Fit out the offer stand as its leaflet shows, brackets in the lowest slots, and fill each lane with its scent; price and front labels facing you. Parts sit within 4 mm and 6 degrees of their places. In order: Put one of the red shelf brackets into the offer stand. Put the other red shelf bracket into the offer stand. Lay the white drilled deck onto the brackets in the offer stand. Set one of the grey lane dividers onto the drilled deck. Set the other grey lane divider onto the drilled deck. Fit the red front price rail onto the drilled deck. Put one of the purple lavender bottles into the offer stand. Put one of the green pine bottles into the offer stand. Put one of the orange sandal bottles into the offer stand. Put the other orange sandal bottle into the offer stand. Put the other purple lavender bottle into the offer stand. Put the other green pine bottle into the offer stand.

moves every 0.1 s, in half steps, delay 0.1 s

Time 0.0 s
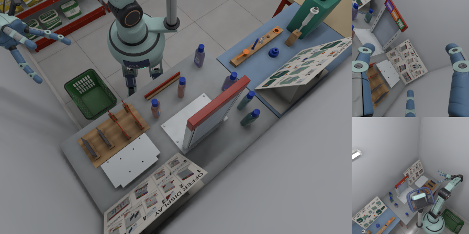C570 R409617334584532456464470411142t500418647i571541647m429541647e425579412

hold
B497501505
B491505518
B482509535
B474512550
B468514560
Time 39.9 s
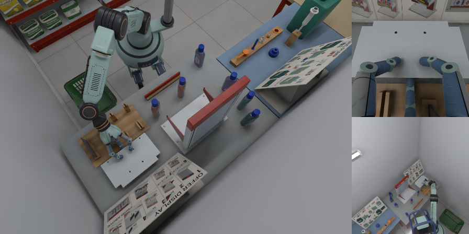C570 R443734290547570447412536470042t500470646i525514646m475514646e437649396

R503500496m499501500
R502500498
hold
Rt500505500i496498500m504498500
hold
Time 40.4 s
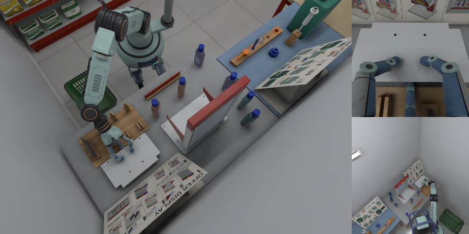C570 R443734289547570446412536470045t500469647i526515647m474515647e437650396

Rt500505500i496498500
Rt500505500i495497500m504497500
Rt500505500m501500500
Rt500505500i495497500
Rt500505500i494498499m500500499
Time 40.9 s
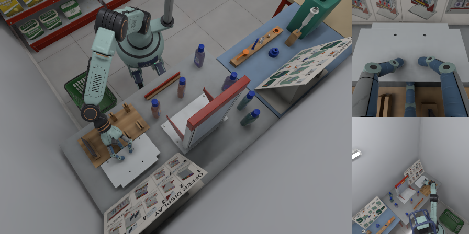C570 R443734289547570446412536470034t500477647i523512647m477513647e437650396

Rt500506499i494498499
Rt500506499i493498499
Rt500507499
Ri494498500m501499500
Rt500506499i494498499
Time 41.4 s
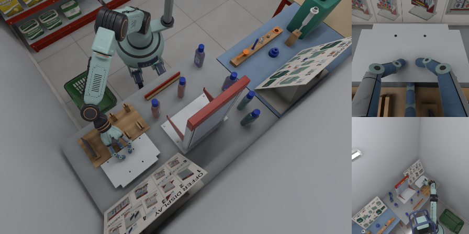C570 R443734289547570446412536470029t500481647i518509648m475515647e437650396

Rt500507499i494498499
Rt500507499i493497499
Rt500507499i493498499
Rt500508499i493498499
Rt500509498i493498499
Rt500509498i492498499m502498499
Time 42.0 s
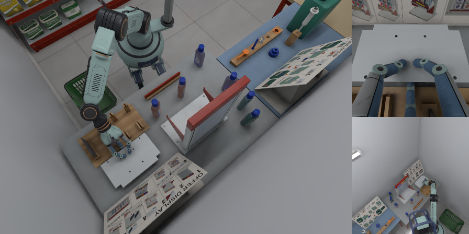C570 R443733289547570446412536470025t500484649i514506648m474516648e437649397

Rt500510498i492498499
Rt500510498i492498499
Ri493498498
Rt500517490i481491487m520488491
Rt500529480i468484473m534479479
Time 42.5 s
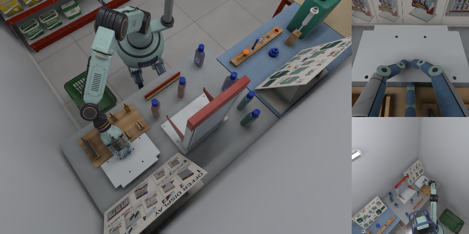C570 R444733289548569446412537470020t500487650i510503648m473517648e437649397

Rt500536472i463481462m543474467
Ri469485468
Rt500533476m541475468
Rt500532476i469485469
hold
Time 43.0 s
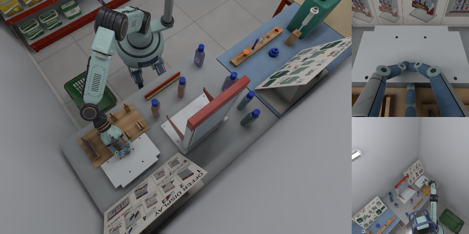C570 R444733289548568445412538470011t500491647i503499643m476516647e437650396

hold
R500496498502500502500
R503480496500500500500
R507460493498500500500m540475469
R511448489500500500500
R516440484500500500500m536478471
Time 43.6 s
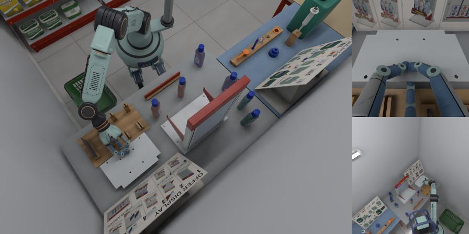C570 R445727288550566444413539469008t500491646i504498643m481512645e438648398

R519432478498500500500t500527481i472488476m529482479
R521430477498500500500t500524485i476490481m523486486
R519428476498500500500t500525483i475489479m523486485
R517424480t500528481i472487475m526484483
R514420488498500498500t500530478i469485470m528482479
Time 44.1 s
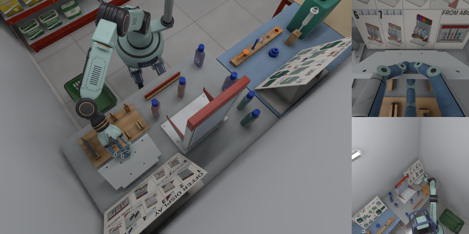C570 R450708282550565443413539468004t500491646i504500644m485510642e440646399

R514416502t500531476i468484467m529481478
R518414519t500531476
R531418536
R545422552
R559434570
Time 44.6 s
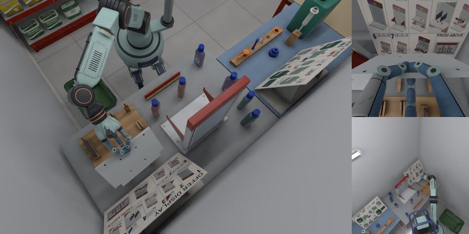C570 R456686286550565443414539468004t500492646i504499643m486510642e444637409

R569446584
R575462591
R578472595
R582480596
R586484594
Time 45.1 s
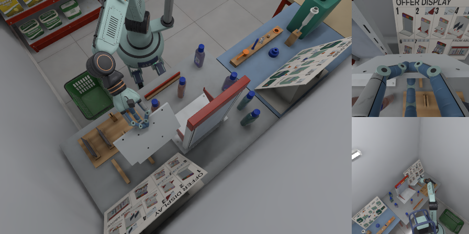C570 R476675310550564442414539468004t500492646i504499644m486510642e453623435

R589490589
R592496585
R595504577
R598508570
R589512556
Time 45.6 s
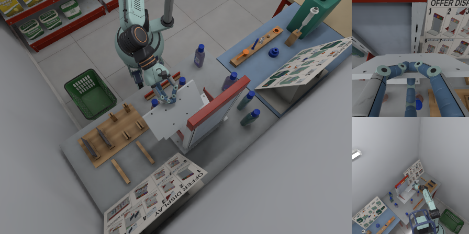C570 R501674333550565442414539468004t500492646i504499643m486510642e453619454

R577516545
R557514530
R536510515
R517506506
hold
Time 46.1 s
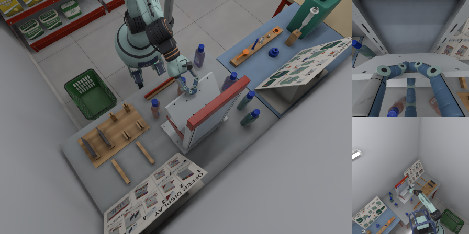C570 R517678342550565443414539468004t500492646i504499643m486510642e451619455

hold
hold
R500502500
R502508498
R503514496
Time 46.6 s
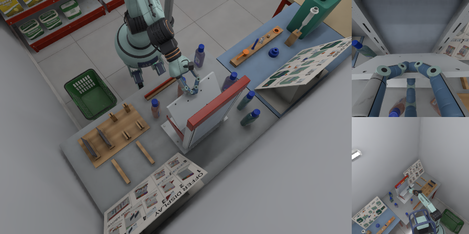C570 R518679342551565443414539468004t500492646i504499644m486510642e451619455

R503518496
R503522494
R505526495500500498500
R505526495
R503522494
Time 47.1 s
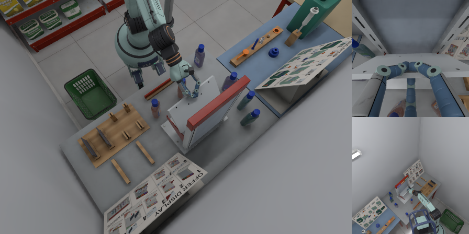C570 R519685340551565443414540468004t500492646i504499643m486510642e453619452

R503514496
R500508498
R500502500
hold
hold
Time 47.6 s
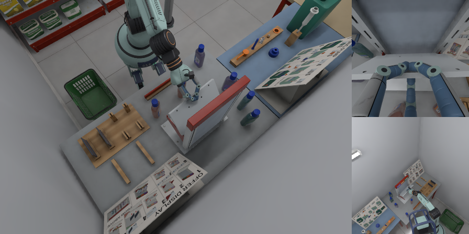C570 R519688339551565443414540468004t500492646i504499643m486510642e453619450

R502500500
R502502498500498498500
R505504495
R505504493
R505504495
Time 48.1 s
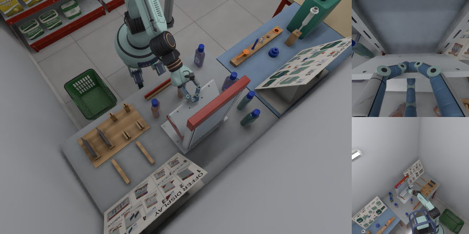C570 R520690338552565444415541468004t500492646i504499643m486510642e454620449

R505502495
R503500492
R497498492
R497498494
R502500498498502500500
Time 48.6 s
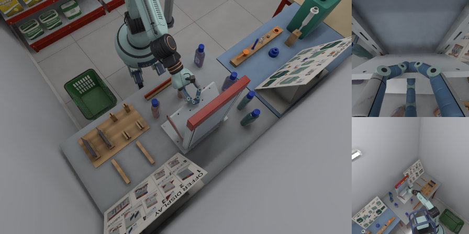C570 R520690336552565444415541468004t500492646i504499644m486510642e455620447

R508500499498506500500
R510500499500506500500
R508500499500504500500
R504500499
hold
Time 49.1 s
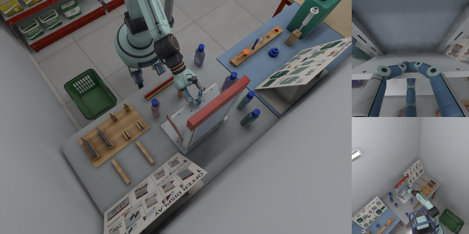C570 R522691336550565442413540471004t500492646i504499643m486510642e455621446

hold
R497502504500502500500t500529479i470485471m527482481
R495508507502502502500t500525483i474488478m521486487
R490518513505500505500t500522486i478490482m517488490
R488530515507500505500t500520488i480491485m515489492
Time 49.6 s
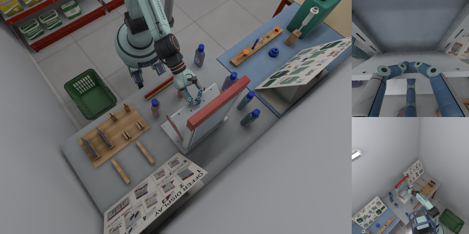C570 R521693337548566443412539472004t500492646i504500643m485511643e455620446

R486542516509500507500t500518490i482492488m514490493
R488550517511500510500t500517490i484493489m513490493
R490552513511500510500t500516490i485494490m514490492
R495544507511500510500t500516491i486495491m515490491
R497534506509500507500t500515491i487495492m516490491
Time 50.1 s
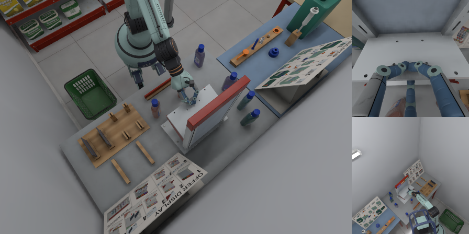C570 R518704341543574448410535475009t500491646i504500642m479514647e456621445

R497524504505500505500t500514492i487495493m516489490
R498514502
R498508500504500503500i488495494m518488490
hold
Rt500513493m518488490
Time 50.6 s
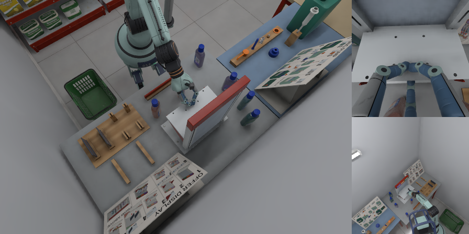C570 R518706342543575449409535476010t500492646i503500642m477515648e456621444

hold
R500512500
R500518498
R500522498i489495494
R500522498
R500518498
